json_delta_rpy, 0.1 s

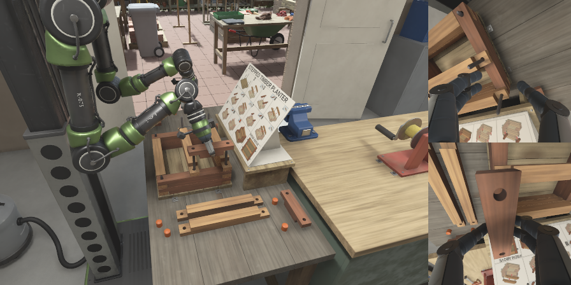R 410 -183 1050, 30 19 -94, -7 98 17, 32, tips 0 -25 144, 12 24 146, -12 24 146. L 400 200 1028, -6 -16 -99, 51 84 -17, 60, tips 0 39 146, 12 -38 147, -12 -38 147. Base. Camera 230 -921 1626, 21 78 -59, 97 -25 1

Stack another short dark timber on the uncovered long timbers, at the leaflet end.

{"right": {"position": {"x": 1.2, "y": 5.9, "z": -7.6}, "rotation": {"roll": 0.0, "pitch": -0.2, "yaw": -0.1}, "grip": 0.13}, "left": {"position": {"x": -9.1, "y": 19.7, "z": -3.9}, "rotation": {"roll": -0.8, "pitch": 0.2, "yaw": 6.3}, "grip": 0.48}}
